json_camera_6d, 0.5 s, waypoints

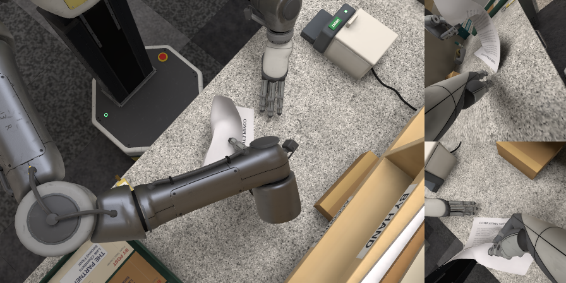R 53 6 809, -60 -54 59, 51 31 80, 0, tips 18 46 136, 19 58 136, 7 48 68, -11 47 60. L 178 -185 996, 27 14 95, 20 -98 9, 40, tips 30 -105 101, 29 -155 105, 5 -166 110, -19 -157 105. Camera 953, -1 -23 -97
{"right": {"position": [0.053, 0.006, 0.809], "rotation": [0.619, -0.781, -0.087, 0.507, 0.312, 0.804], "gripper": 0.000, "thumb": [0.018, 0.046, 0.136], "index": [0.019, 0.058, 0.136], "middle": [0.007, 0.048, 0.068], "ring": [-0.011, 0.047, 0.060]}, "left": {"position": [0.178, -0.185, 0.996], "rotation": [-0.942, -0.164, 0.293, 0.197, -0.977, 0.085], "gripper": 0.040, "thumb": [0.030, -0.105, 0.101], "index": [0.029, -0.155, 0.105], "middle": [0.005, -0.166, 0.110], "ring": [-0.019, -0.157, 0.105]}}

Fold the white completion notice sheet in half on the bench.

{"right": {"position": [0.028, -0.005, 0.785], "rotation": [0.543, -0.819, -0.185, 0.704, 0.323, 0.633], "gripper": 0.000, "thumb": [0.019, 0.060, 0.130], "index": [0.020, 0.041, 0.130], "middle": [0.007, 0.048, 0.068], "ring": [-0.011, 0.047, 0.060]}, "left": {"position": [0.178, -0.185, 0.995], "rotation": [-0.942, -0.164, 0.294, 0.197, -0.977, 0.084], "gripper": 0.040, "thumb": [0.031, -0.105, 0.101], "index": [0.029, -0.155, 0.105], "middle": [0.005, -0.165, 0.111], "ring": [-0.019, -0.157, 0.105]}}
